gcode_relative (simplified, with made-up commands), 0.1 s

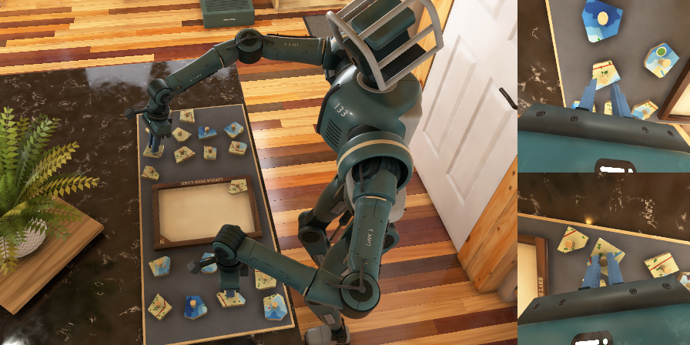R 660 -93 61, 21 13 -97, 52 -85 0, 13. L 401 407 71, 0 0 -100, 3 -100 0, 26. Base. Camera 363 1033 1236, -2 -66 -75, -100 1 2

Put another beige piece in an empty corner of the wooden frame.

T1 G91 G1 X-4.7 Y12.8 Z5.8 A0.0 B-0.1 C1.9 S0.2
